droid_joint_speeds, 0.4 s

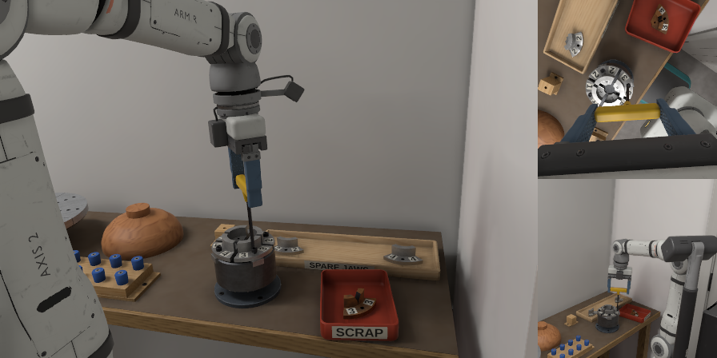R joints 10 -9 113 0 76 43, 394 -59 204, 0 0 -100, -80 -60 0, 81. Torso joints 396. Camera -198 -310 438, 89 32 -32, 31 -95 -8

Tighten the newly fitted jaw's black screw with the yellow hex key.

[0.00, -0.01, 0.01, -0.01, 0.00, -2.18, 0.35, 0.000]
